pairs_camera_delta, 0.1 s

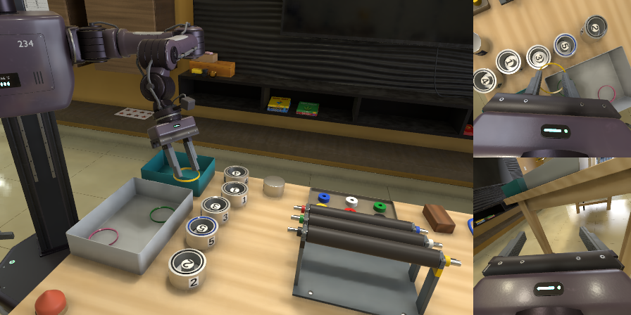R -591 244 830, 97 0 23, 18 63 -76, 110. L -123 29 815, 31 95 9, -71 30 -64, 40. Camera 1283, 4 -89 -46

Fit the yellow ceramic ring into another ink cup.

R: position x=+0 y=+0 z=+0 | L: position x=+33 y=-18 z=+38 rotation rx=+0.4 ry=-2.9 rz=-1.4 grip=+2
